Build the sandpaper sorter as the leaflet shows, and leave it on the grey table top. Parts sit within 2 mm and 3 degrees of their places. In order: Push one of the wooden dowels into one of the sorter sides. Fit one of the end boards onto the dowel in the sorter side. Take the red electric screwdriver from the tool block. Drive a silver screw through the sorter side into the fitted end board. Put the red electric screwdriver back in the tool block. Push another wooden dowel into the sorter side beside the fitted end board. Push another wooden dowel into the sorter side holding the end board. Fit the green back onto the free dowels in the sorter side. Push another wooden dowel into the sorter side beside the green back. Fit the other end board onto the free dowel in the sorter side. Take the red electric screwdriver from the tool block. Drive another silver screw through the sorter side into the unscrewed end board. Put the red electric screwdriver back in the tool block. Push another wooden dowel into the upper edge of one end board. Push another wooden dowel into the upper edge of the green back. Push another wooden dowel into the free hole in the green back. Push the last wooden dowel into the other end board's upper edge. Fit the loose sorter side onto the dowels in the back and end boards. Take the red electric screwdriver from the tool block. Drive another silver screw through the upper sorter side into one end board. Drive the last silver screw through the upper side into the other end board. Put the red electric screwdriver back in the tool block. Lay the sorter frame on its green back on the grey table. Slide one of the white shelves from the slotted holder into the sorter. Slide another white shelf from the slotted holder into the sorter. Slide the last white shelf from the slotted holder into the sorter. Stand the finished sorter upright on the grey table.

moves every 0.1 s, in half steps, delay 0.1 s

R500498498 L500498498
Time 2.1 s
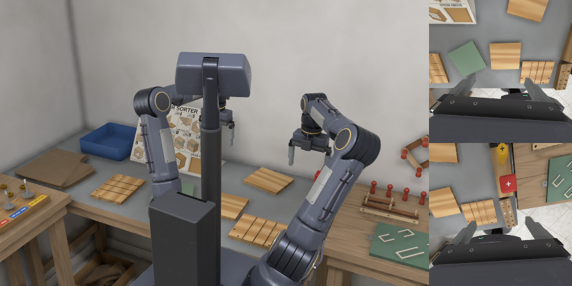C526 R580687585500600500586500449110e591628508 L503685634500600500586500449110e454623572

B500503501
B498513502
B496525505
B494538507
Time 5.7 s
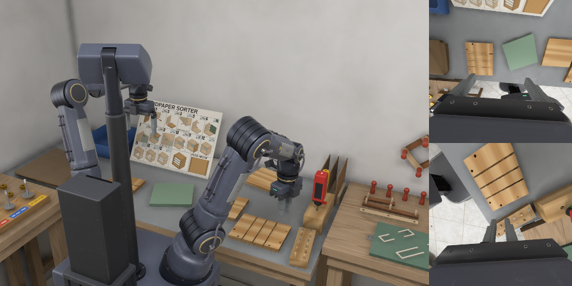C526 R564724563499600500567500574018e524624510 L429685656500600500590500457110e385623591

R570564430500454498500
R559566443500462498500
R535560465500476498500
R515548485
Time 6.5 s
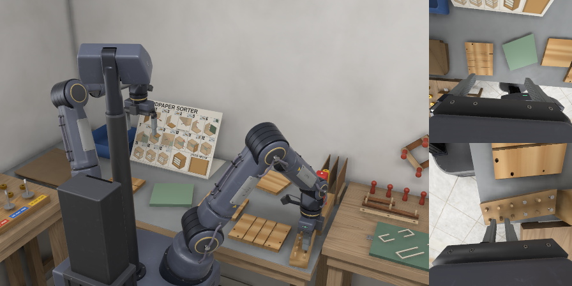C526 R577742551500600500543500590018e535629513 L429685656500600500590500457110e385623591

hold
hold
R498498498
R498496498
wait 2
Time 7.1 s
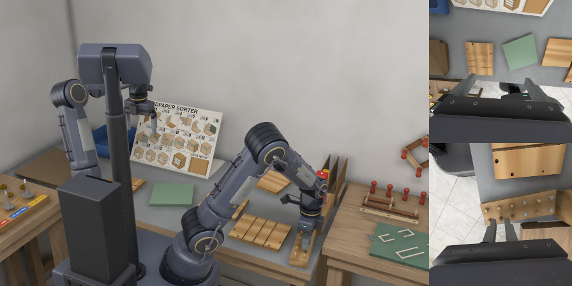C526 R577741551500600500543500590018e534629513 L429685656500600500590500457110e385623591

hold
R500512500
R500526502
R500528500
R500522500500500498482
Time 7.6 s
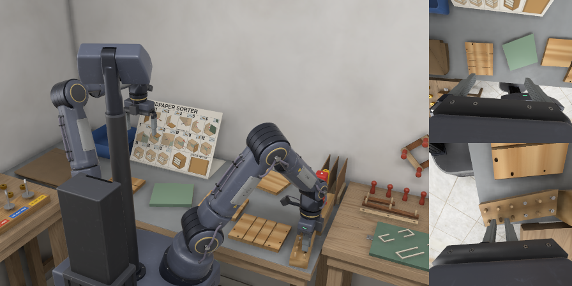C526 R577746551499600500543500590018e537631514 L429685656500600500590500457110e385623591

R498512498
hold
hold
hold
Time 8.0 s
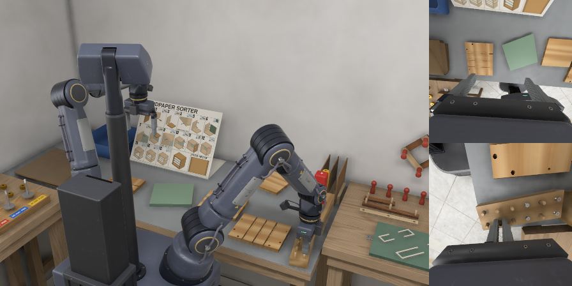C526 R577747551500600500543500590006e538631515 L429685656500600500590500457110e385623591

hold
R500494498
R500474500
R496452502
R479436512
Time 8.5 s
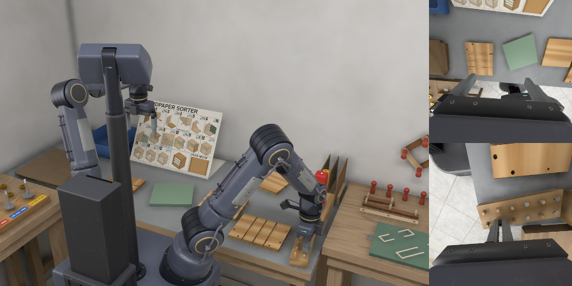C526 R577744551500600500543500590006e535629513 L429685656500600500590500457110e385623591

R460434523
R431444542
R409462558
R397480565
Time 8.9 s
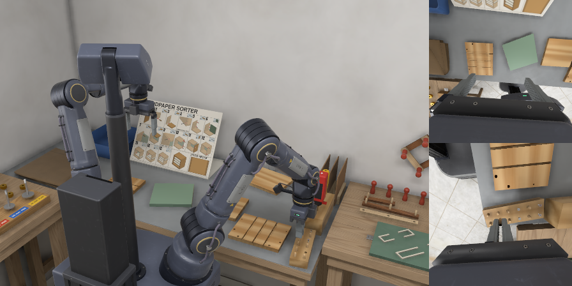C526 R566731558501600500543500590006e525624511 L429685656500600500590500457110e385623591

R395492565
R395500565
R395506567
R395512567e533514537
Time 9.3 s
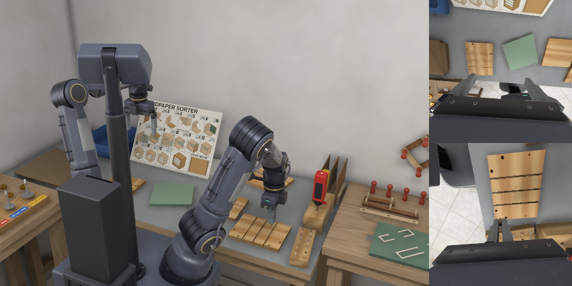C526 R544730573501600499543500590006e526625514 L429685656500600500590500457110e385623591

R401518563e540518551
R407530558
R422540549
R450546530
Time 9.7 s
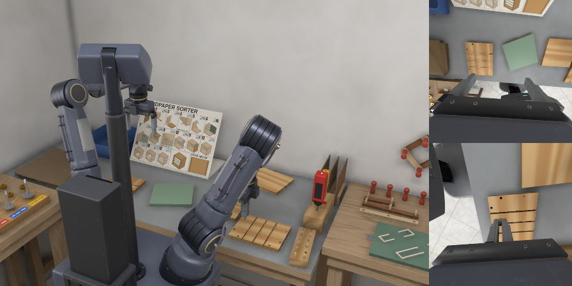C526 R523735586501600499543500590006e534629528 L429685656500600500590500457110e385623591

R479542510
R496526500
R500508498
hold
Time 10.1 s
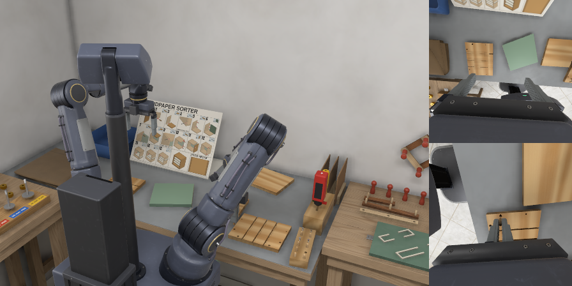C526 R519743589500600500543500590006e537631534 L429685656500600500590500457110e385623591

hold
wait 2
R502500498
hold
hold
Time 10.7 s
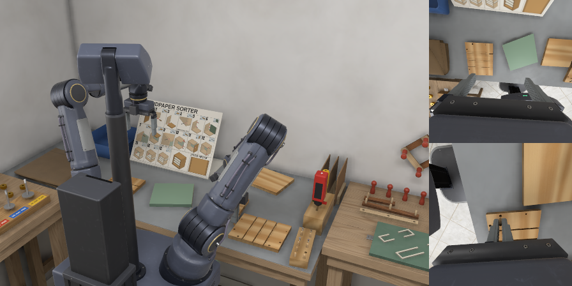C526 R519743589500600500543500590006e537631533 L429685656500600500590500457110e385623591

hold
R498510498500500502500
R498522498
R498528498
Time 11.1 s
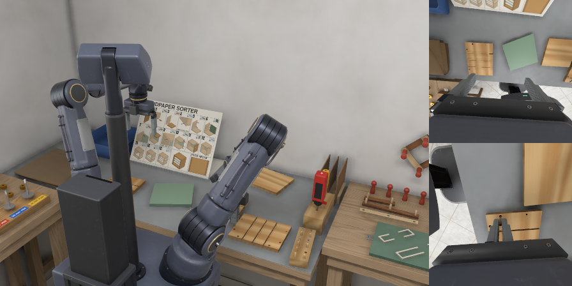C526 R519745589499600500543500590006e538632535 L429685656500600500590500457110e385623591

R498524498
R500512500
R500502498
hold
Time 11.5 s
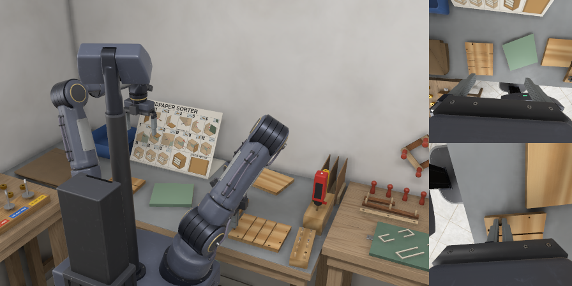C526 R519748589500600500543500590006e539634537 L429685656500600500590500457110e385623591

hold
R500510498
R502518496
R502516496
R502510496
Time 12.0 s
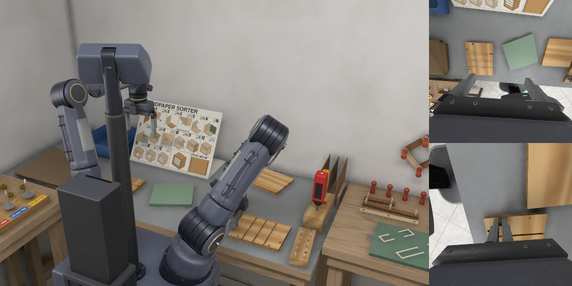C526 R519750589500600500543500590006e539634538 L429685656500600500590500457110e385623591

R502504496
R502500496500500500512
hold
hold
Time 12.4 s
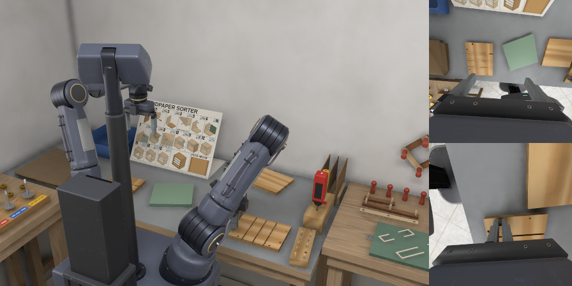C526 R519750588500600500543500590007e539634538 L429685656500600500590500457110e385623591

R500498498
R498492500
R498470502500502500500
R497450510500512500500
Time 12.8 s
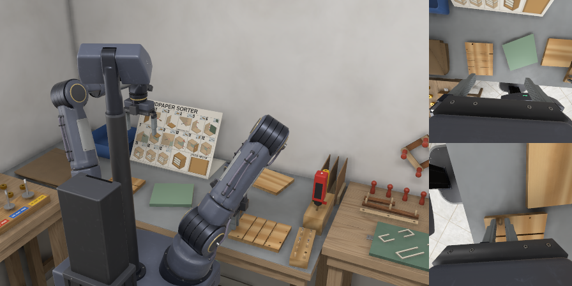C526 R519746589500600500545500589018e538633536 L429685656500600500590500457110e385623591

R491448535500538500500
R485456561500562500500
R482468574500576500500
R482482570500578500540
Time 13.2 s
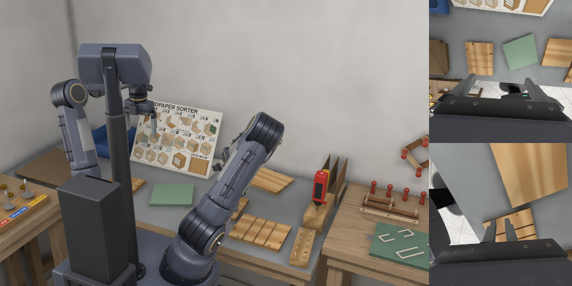C526 R517738600500600500575500566018e535632540 L429685656500600500590500457110e385623591

R484490568500578500540
R486494565500578500540
R484496568500580500540
R482500570500580500540
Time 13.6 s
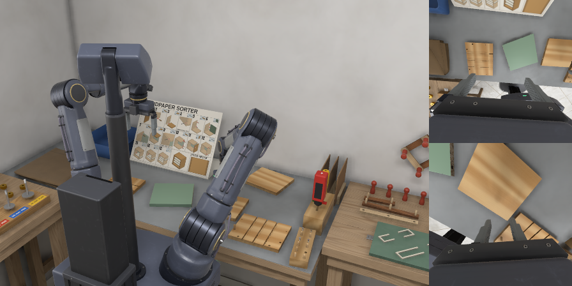C526 R513736615500600500599500513055e531634552 L429685656500600500590500457110e385623591

R482508574500578498540
R484520574500574498535e478530568
R488532551502552500500
R494540525502526500500
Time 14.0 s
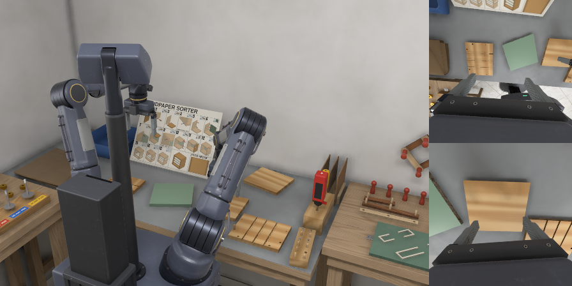C526 R510742630500600500592500461105e526640566 L429685656500600500590500457110e385623591

R497526506502510500500
R500508500
hold
hold
R498516498
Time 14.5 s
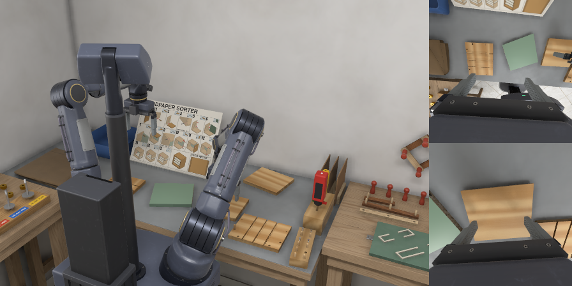C526 R509744631500600500591500459105e526641568 L429685656500600500590500457110e385623591

R498534498
R498536498
R500526498
R500522498
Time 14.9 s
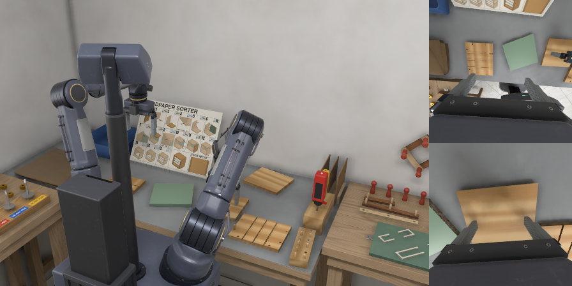C526 R509750631500600500591500459105e526644571 L429685656500600500590500457110e385623591

R500520498
R500514498
R502516502
R509516515
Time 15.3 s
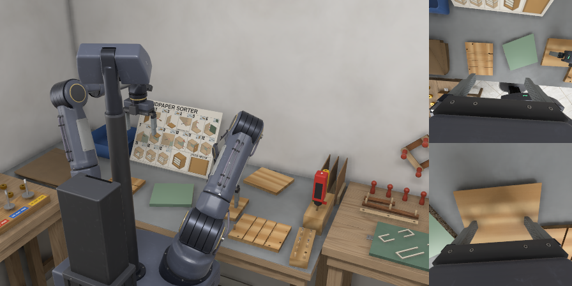C526 R509752631500600500591500459104e526644572 L429685656500600500590500457110e385623591

R517516535
R524516542
R526516544500500500500
R525516540
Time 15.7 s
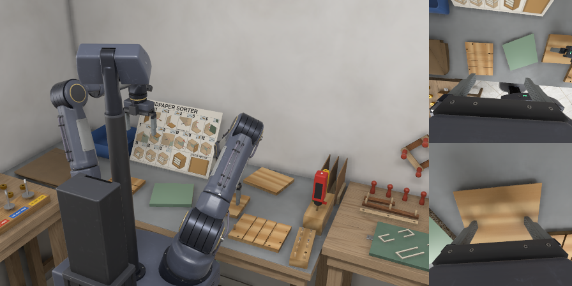C526 R513752639500600500591500459104e526649576 L428685656500600500590500457110e385623591

R523516534
R516518521
hold
hold
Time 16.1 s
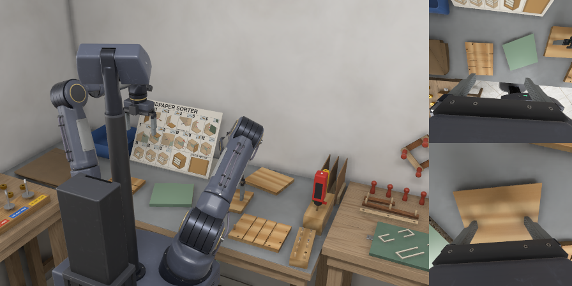C526 R515752643500600500591500459104e526652578 L428685656500600500590500457110e385623591

hold
R502494500 L534522499497516494480
R504470496 L568548498495534486500
R521442488 L592566494496552478500
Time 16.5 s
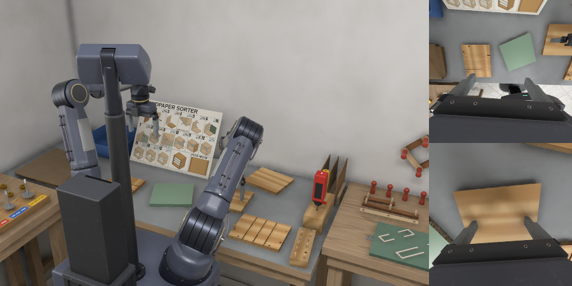C526 R516750644500600499591500459105e526651577 L436690657504600498584495446110e387624594

R542426476502500500460 L603574489497566470500
R569434464500500500460 L608576491499574464500
R591450456500500500460 L612582494503582460500
R595482456500500500460 L612580494510582455500
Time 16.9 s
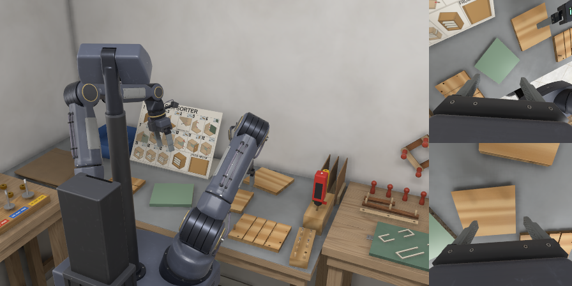C526 R530736637500600500591500459088e532643566 L459707655525596488541478411090e393629606

R581508461500500500460 L610580493514580453500
R552528475500500500460e529514489 L608584493518576452500
R519534490500500500467e519518506 L600582495520566454500
R502524496 L592586496521556458500
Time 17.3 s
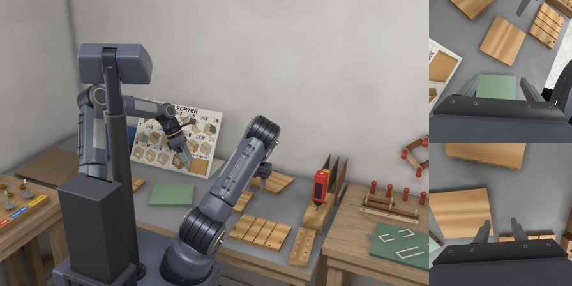C526 R541742632500600500591500459026e537645562 L484727654549584477476488404090e397642623

R498508498 L578584497519544464500
L548572498512526477500
L518554498505510490500
L502528498
